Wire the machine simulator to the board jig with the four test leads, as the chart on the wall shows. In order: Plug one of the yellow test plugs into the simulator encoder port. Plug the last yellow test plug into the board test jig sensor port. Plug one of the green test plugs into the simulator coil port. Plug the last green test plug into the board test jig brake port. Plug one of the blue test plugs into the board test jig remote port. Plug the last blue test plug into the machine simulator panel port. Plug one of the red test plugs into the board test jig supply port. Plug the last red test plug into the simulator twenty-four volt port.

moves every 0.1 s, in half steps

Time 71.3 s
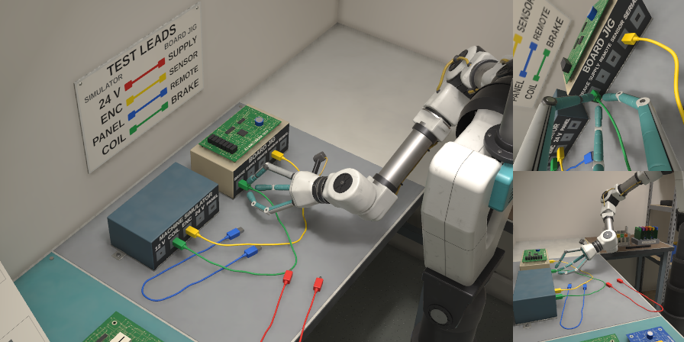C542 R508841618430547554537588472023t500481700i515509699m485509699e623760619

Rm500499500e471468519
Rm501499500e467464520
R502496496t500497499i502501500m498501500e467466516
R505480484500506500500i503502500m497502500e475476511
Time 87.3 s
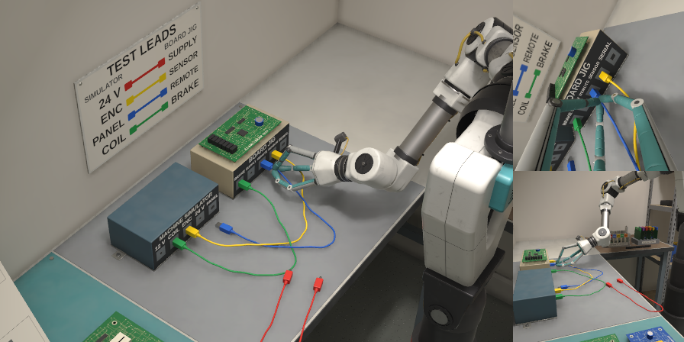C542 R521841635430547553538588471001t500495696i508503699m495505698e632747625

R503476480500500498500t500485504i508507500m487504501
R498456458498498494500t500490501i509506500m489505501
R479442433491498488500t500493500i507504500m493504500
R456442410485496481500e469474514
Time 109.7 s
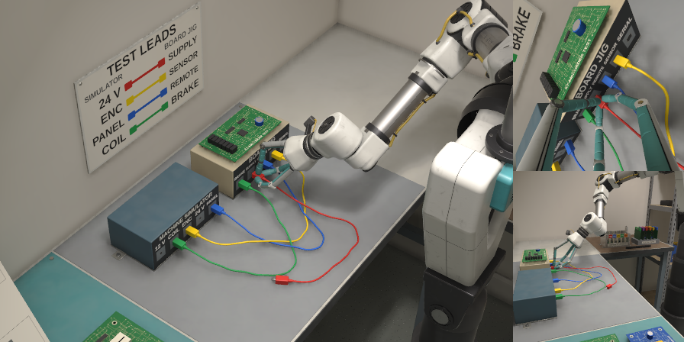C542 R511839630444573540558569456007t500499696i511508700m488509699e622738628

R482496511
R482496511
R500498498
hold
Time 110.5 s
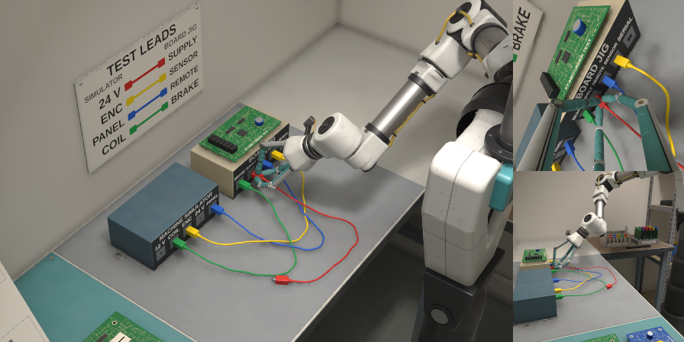C542 R511840630444573540558569456007t500498697i511508700m488509699e622738628

R496496500t500501500i479494493m520494493
R494496500t500501500i498500500m502499500
Rt500499500i501501500m499500500
Rt500498500m499501500
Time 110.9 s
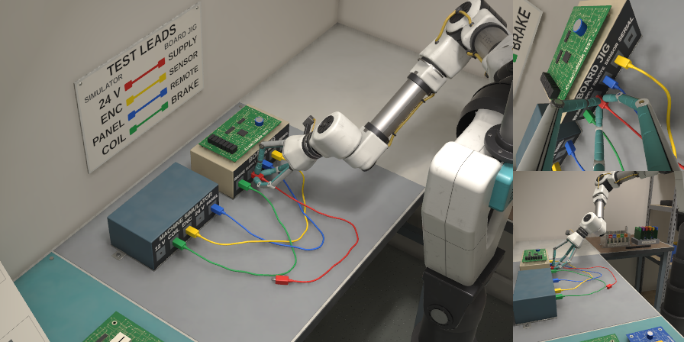C542 R510839630444573540558569456010t500498697i513510700m486510700e622738628

Rt500497500i501500499m499501499
R502498498t500497500i501501499m499501499
R508500494504500504500t500491501i504501499m496502499
R515504487511500512500t500489502m497501500
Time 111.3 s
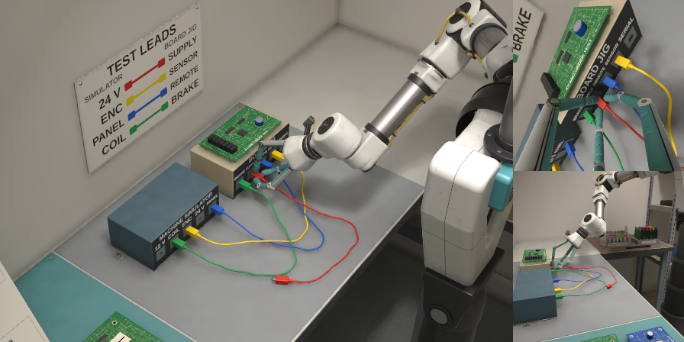C542 R511840630443571541557570457019t500490697i516510699m484512699e622738628

R521510481515500517500t500491502i501499500m498499500
R525512477517500521500t500495502m501498501
R525514475521502525500t500502501i497498500m503497500
R525514475525502529500i497498500m504498500
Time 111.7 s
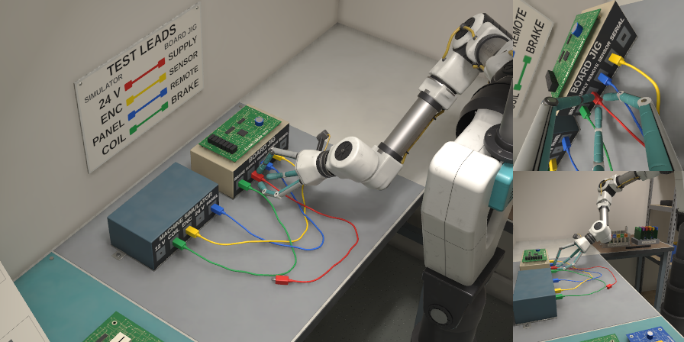C542 R514841627435558549546581465020t500485700i515509699m484509699e626745626

R521514477523500527500t500505500i497498500m504497500
R513508485515500519500t500505500i497498500m504498500
Rt500505500i497498500m504498500
Rt500505500i497498500m504498500
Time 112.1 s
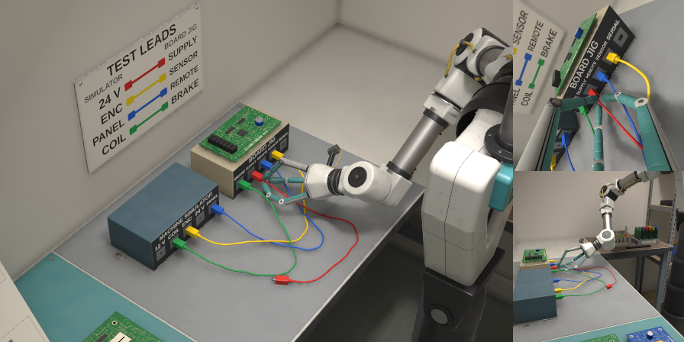C542 R516842626429546553537589472009t500492699i511506699m489506699e627752623

Rt500505500i497499500m504497500
R500496496t500505500i497499500m504497500
R498496498t500505500i497499501m504497500
R496492498t500506500i497498501m505497500
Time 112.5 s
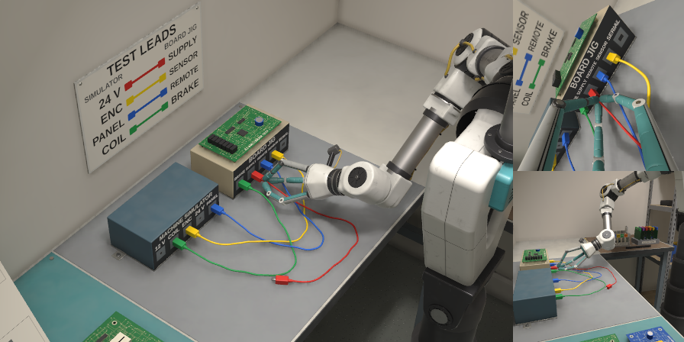C542 R516842626429546553537589472002t500496700i508505700m492505700e627752623

R494490502t500506499i496498500
R492490504i494497499m506496499
R488492507i494496499m507494499
R486492509
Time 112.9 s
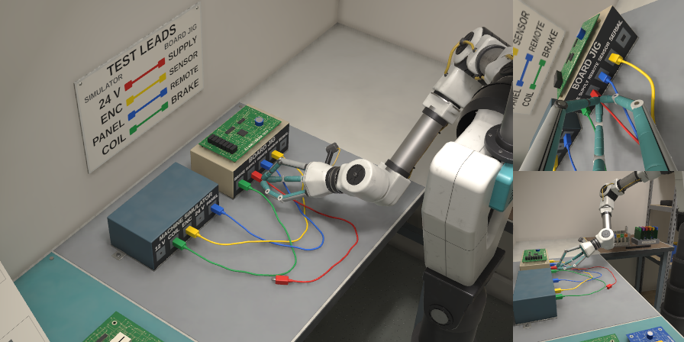C542 R515841626429547553537588472000t500499700i507505701m494506702e627752623

R488492509i493495499m503496498
hold
R490494506i492493498
Rt500507497i487490493m514490494
hold
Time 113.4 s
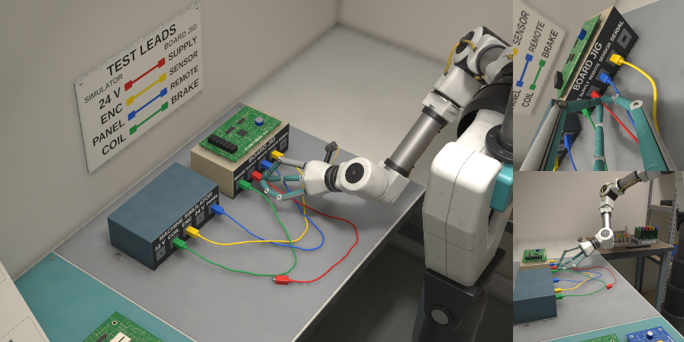C542 R515841627429547553537588471000t500501699i507506702m493507701e627751623

hold
R492492504i487490494
R492490504
R488490507
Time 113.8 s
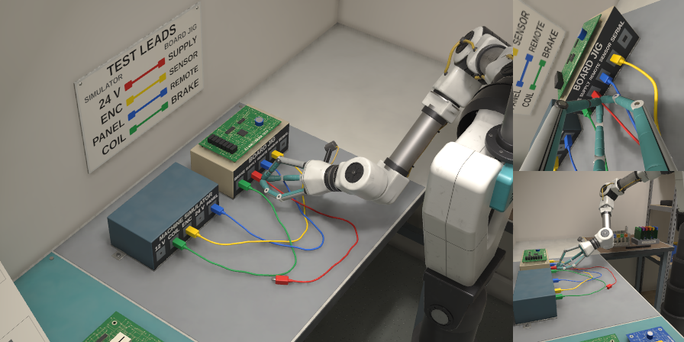C542 R515840627429547553538588471001t500501699i507507701m494507701e627751623

R484488511
R479488515
R475486519
R473486523e486490505
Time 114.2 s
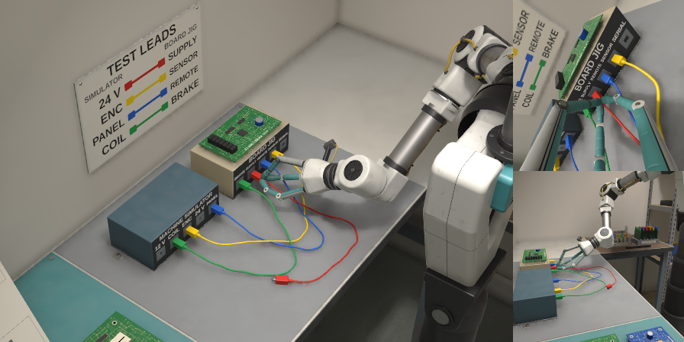C542 R514840627430548552538588471003t500503698i507508701m494508701e626751623

R471486525
R473488521
hold
hold
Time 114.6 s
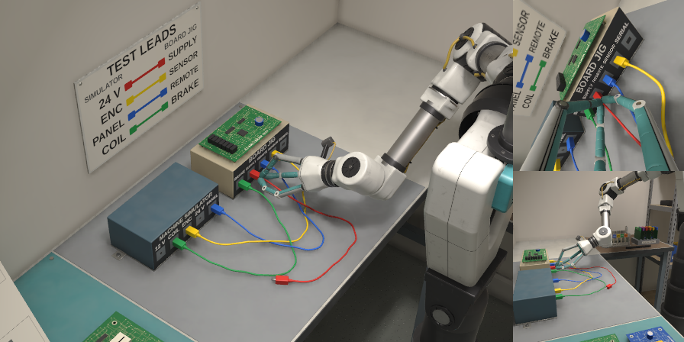C542 R513839628430548552539588471005t500504698i508509701m493509701e625749624

R486496511
R494498502t500503499m513487495
R502502498t500498500i491491496m508490496
R506502494t500488501i500497498m499496498
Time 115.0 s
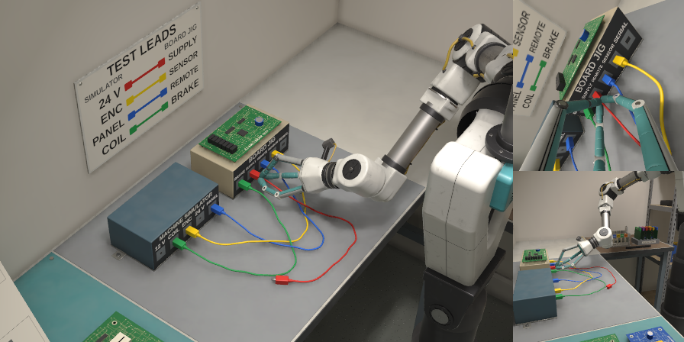C542 R513840628430547553538588471000t500501698i507506700m493506701e626750624

R508502492t500481501i507502499m492501499
R507496488t500493501i499498499m501498499
R515480475500498498500t500496500i502501500m498501500
R520464457498494496500t500494500i505503500m495503500
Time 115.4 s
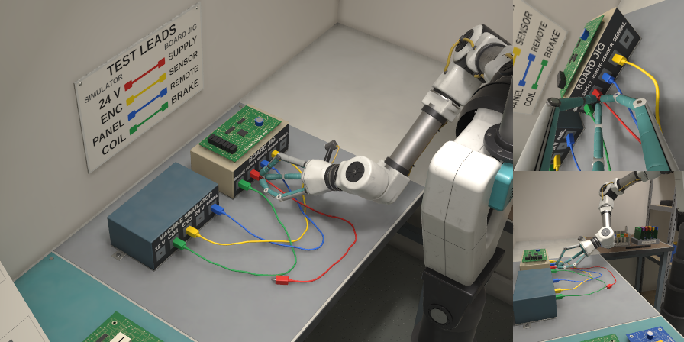C542 R515838625429547553538588472010t500488699i510506699m490506699e627750623

R525454429496486492500t500489500i510505500m490506500
R525454405491480486500
R525460387489474482500e525466511
R520468379489472480500i501501500
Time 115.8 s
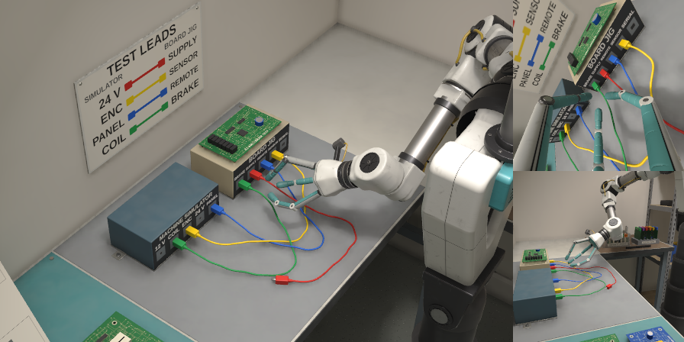C542 R520832608428556541549583473030t500479699i519510699m481511700e632746625

R518476379489470480500
R516482377491470480500e504496500
R516488377491470478500e500506496
R514494375493470478500
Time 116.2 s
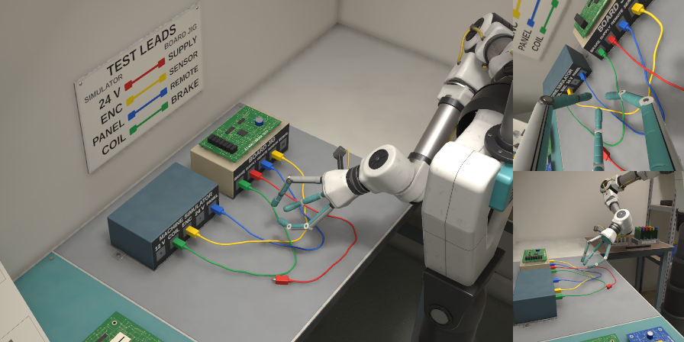C542 R523830585430567524564574478030t500478699i519511699m481511700e631745625

R512500375493470476500
R512508375493470476500
R510520379495468474500
R511532387497468476500e445532489
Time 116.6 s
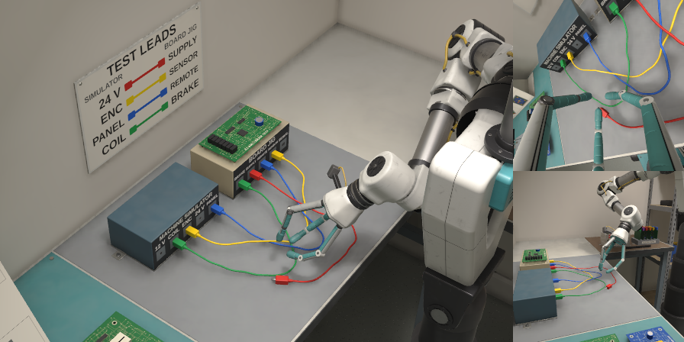C542 R526833562438578509577563490030t500478699i519511699m481511700e622748625

R506540414497476482500e463538484
R505542444497486488500
R503530474
hold
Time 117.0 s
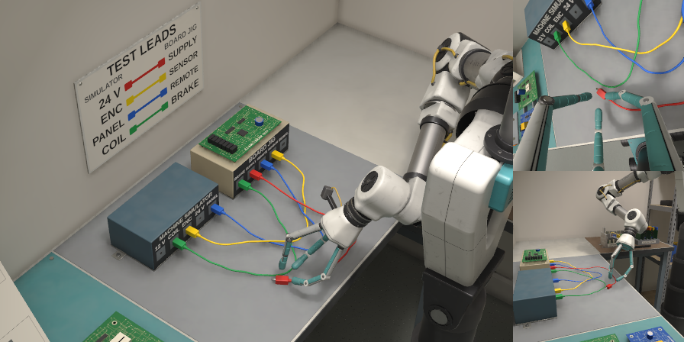C542 R527840553443582503582557496030t500478699i519511699m481511700e616754622

hold
hold
R490512504
R480526511500502500500
R479532511
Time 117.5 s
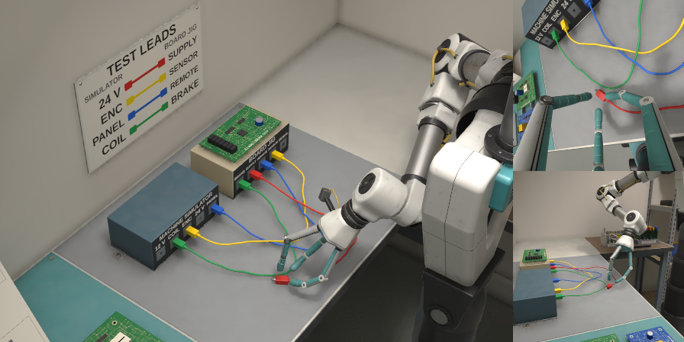C542 R526843554443582503582557496030t500478699i519511699m481511700e615755621

R484528507t500502500i498499500m502498500
R492520500t500504500i496498500m504497500
R498514498t500504500i496498500m504497500
Rt500504500i496498500m504498500
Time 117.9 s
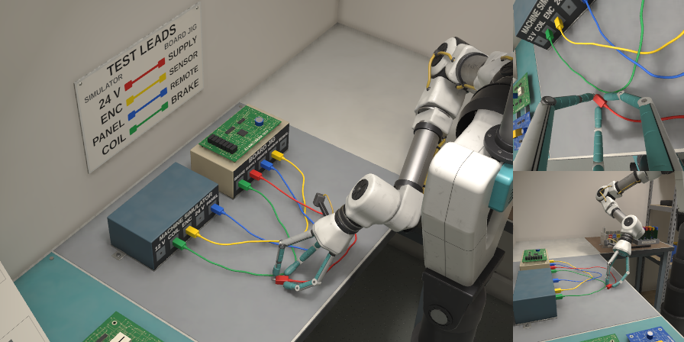C542 R524847555443582503582557495023t500482699i516509699m485508699e614756621

R500502496t500504500i496498500m504498500
Rt500504500i496498500m504498500
Rt500504500i501500500m501500500
Rt500504501i500501500
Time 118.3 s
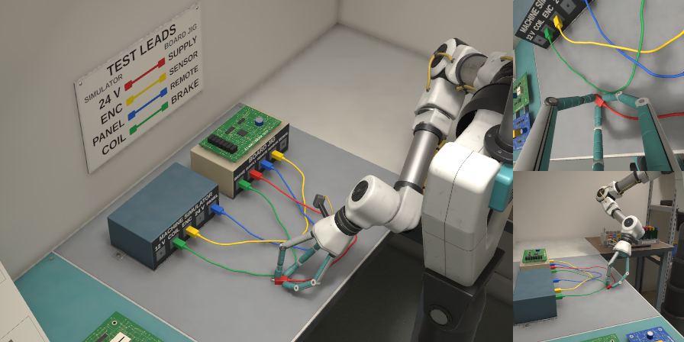C542 R524848555443582503582557495016t500487699i514507700m487507700e614757620

Rt500504501
Rt500505500
Rt500502499i498499499m502499499
Rt500507497i490494496m511494496
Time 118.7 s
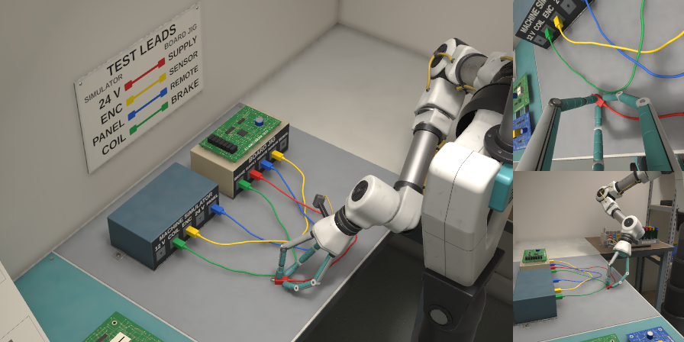C542 R524847555443582503582557495013t500492699i514508699m487507700e614757620

hold
Rt500506497i489495496m511495496
Rt500507498i488495496m512495496
Rt500507498i486495496m514494495
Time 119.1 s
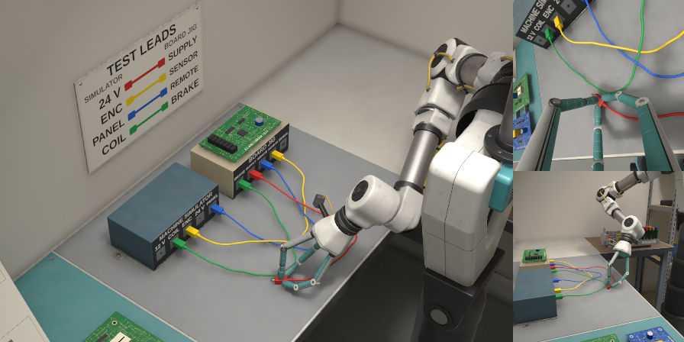C542 R524847555443582503582558495009t500494698i513506699m488506699e614757620

R500496498t500507498i485494495m515494494
R500480500t500508497i483494494m517493494
R494460504500502502500t500509497i482493493m518493493
R473432521502512506500i480492492m521492492
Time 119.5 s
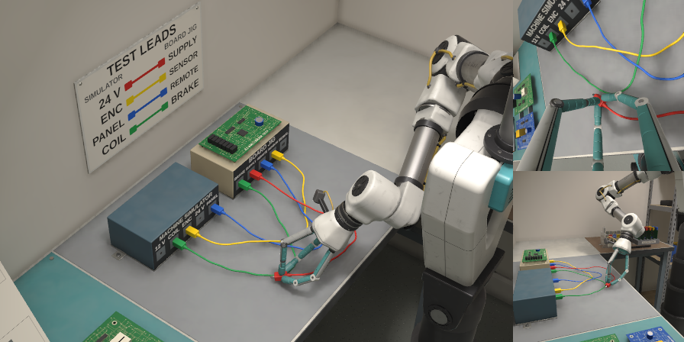C542 R523843556442581504581558494006t500497697i512506699m488505699e614755621

R450418540502526510500t500507497i478492491m522492491
R427428560505540516500t500508497i476491490m524491490
R411452572505550520500t500509496i475491489m525491489e459512490
R402480579507554522500i473490488m527490488e445528479
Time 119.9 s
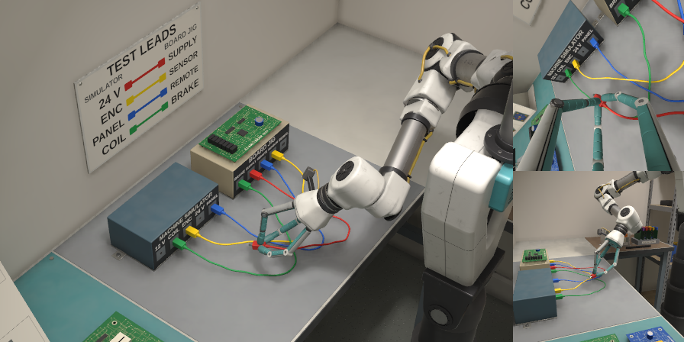C542 R509832568438575521572566477005t500498696i512506699m489505699e610754621

R398500581509554522500t500510496i472490487m528490487e437536471
R398522581511548520500i470489487m530489487
R402536577511542516500t500510496i469489486m532489485
R421540562506528510500
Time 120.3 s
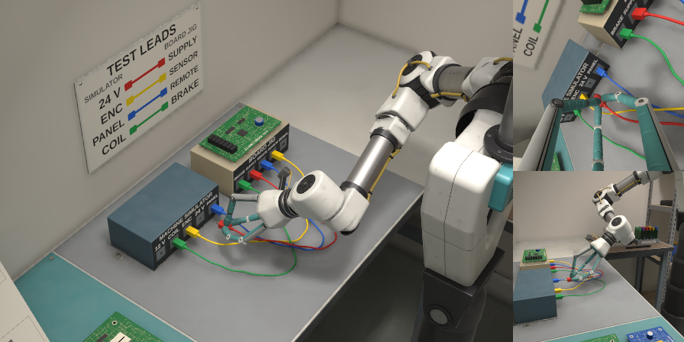C542 R491836584439567542555574462004t500499696i512506699m489505699e598761615

R444536543504516506500i468490486
R469522523t500509497m532490486
hold
Ri469491487m532491486
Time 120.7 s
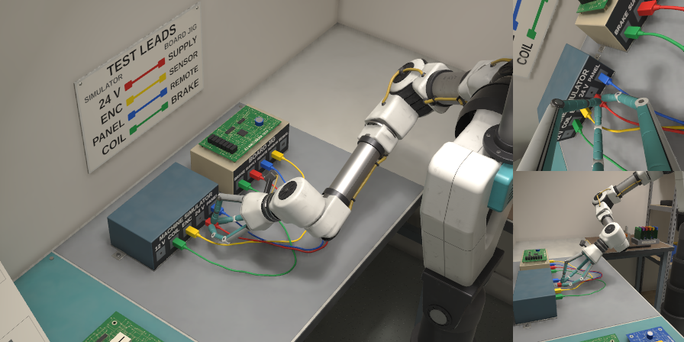C542 R485840589440565546552576461004t500500696i512506699m489505699e593764612

hold
Rt500507498i469491486
hold
hold
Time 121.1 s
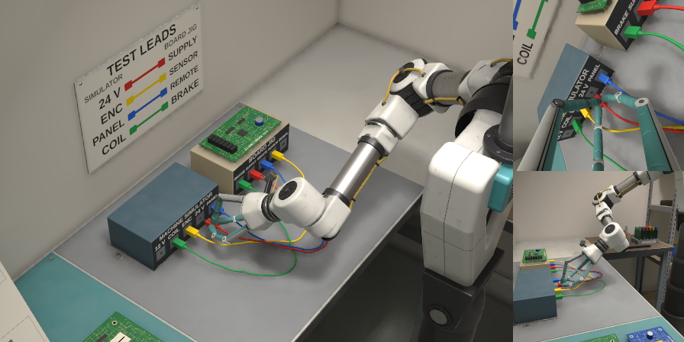C542 R485840588440565546552576461004t500500696i512507699m489506699e593764612

R502498496t500506498i468491485m532492485
hold
R502498496t500505499i468492486
hold
Rt500504499m533492485
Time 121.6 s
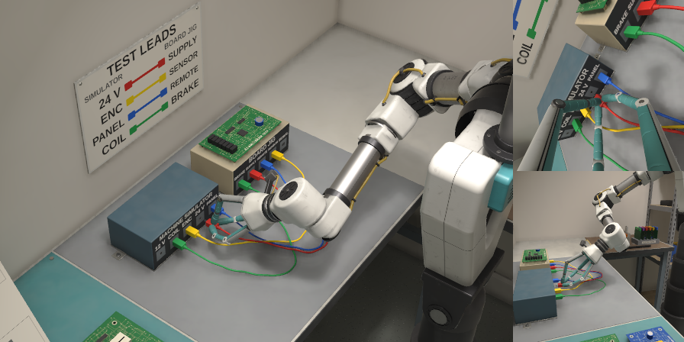C542 R486840588440565546552576461005t500500697i512507699m489506699e593764612

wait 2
R498498498500500498500t500503499i467492485m533493485
R494496498502500496500m534493485
R490494500502500496500t500502499
R490496500
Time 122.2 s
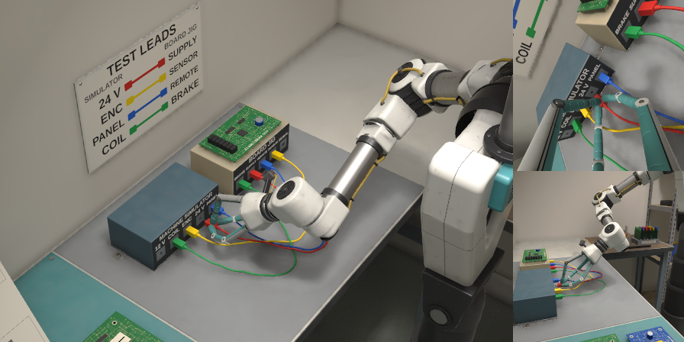C542 R485839588441566546553575461005t500500697i512507699m489506699e592764611

R490496502
R492498502t500502500
R494496504
R494498504
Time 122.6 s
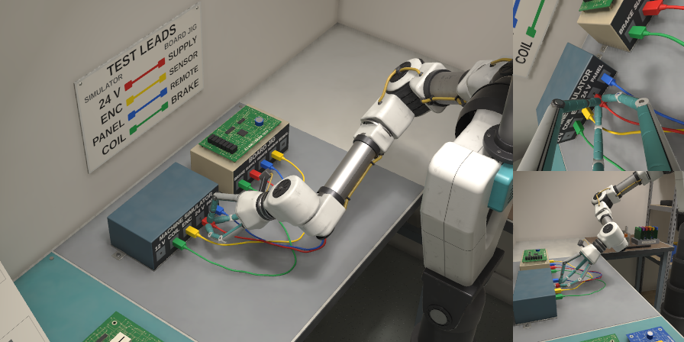C542 R483839589441566546554575461005t500499697i512507699m489506699e591764611

R494498504
R494498502t500503499
R492496504
R492496506
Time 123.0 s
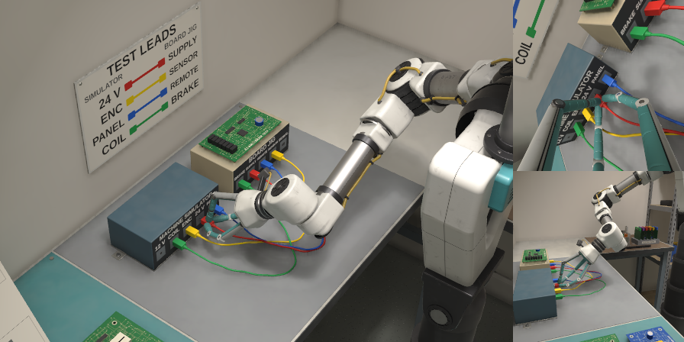C542 R483839590441566546554575461005t500500697i512508699m489506699e591763611

R490496506
R490496506
R488498509
R488498509
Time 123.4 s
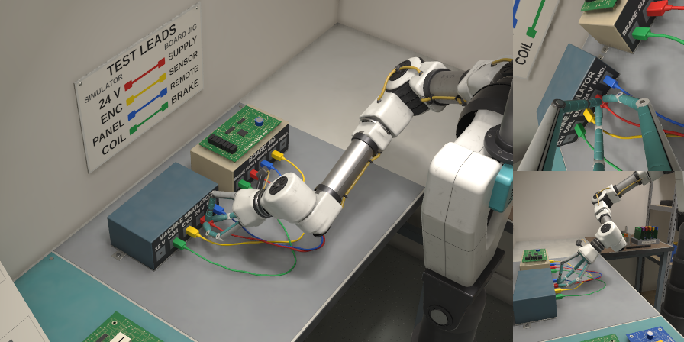C542 R482839591441567546554575461006t500501696i512509699m489508699e591763611

R488498509
R486498511
R500498498500500500500
hold
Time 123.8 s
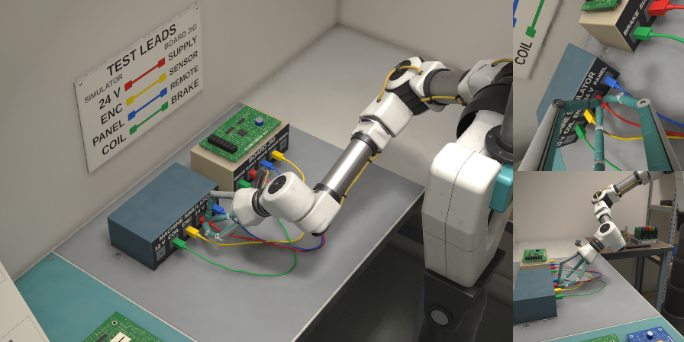C542 R482839591441567546554574461007t500501696i512510699m489508699e590763611

hold
hold
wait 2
R498498502t500501500i476492491m523492491
R496498502i493498498m507498498
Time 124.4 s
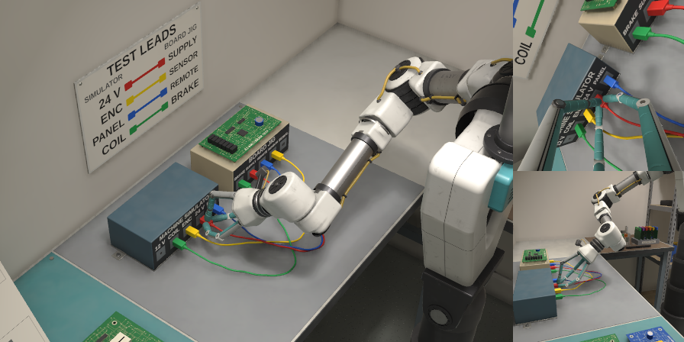C542 R482839591441567546554574461007t500501696i512510699m489508699e591763611

R496498502502502502500t500499500i501500500m500501500
Rt500498500i501501500m499501500
R500500500t500497500i501501500m499500500
R506500494502500502500t500497500i501501500m499501500
